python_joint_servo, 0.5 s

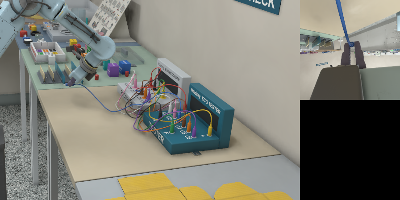R joints 66 33 -13 97 7 99 -2, 272 -412 89, 40 50 -77, -83 56 -7, 11. Torso joints 398. Base. Camera -1291 -114 659, 87 -34 -37, -34 -94 8
arm.servo_j([1.149, 0.576, -0.235, 1.689, 0.116, 1.725, -0.041])
arm.gripper.move(0.011)
torso.move(0.398)
base.move(0.000, 0.000, 0.000)

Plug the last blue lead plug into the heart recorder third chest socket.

arm.servo_j([1.105, 0.540, -0.274, 1.398, -0.073, 1.731, -0.019])
arm.gripper.move(0.000)
